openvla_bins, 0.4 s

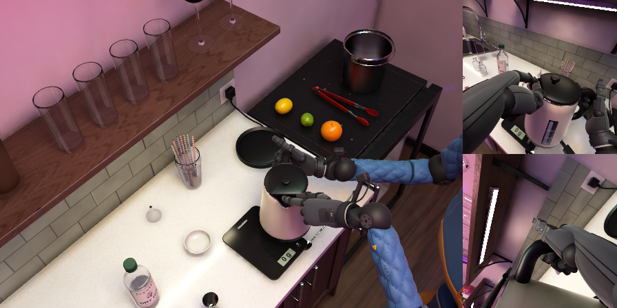R 117 33 1363, -83 32 -45, -55 -60 59, 0, tips 69 95 79, 24 34 68, 6 35 58, -13 39 62. L 207 121 1237, -4 -11 99, 99 -14 2, 0, tips 35 -78 94, 30 -113 119, 6 -40 65, -13 -38 60. Camera 1311, -7 -63 -77

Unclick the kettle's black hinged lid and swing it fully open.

128 128 128 128 128 128 0 128 128 128 128 128 128 128 128 128 128 127 127 129 121 135 128 128 128 0 128 128 128 128 129 128 128 128 128 128 128 128
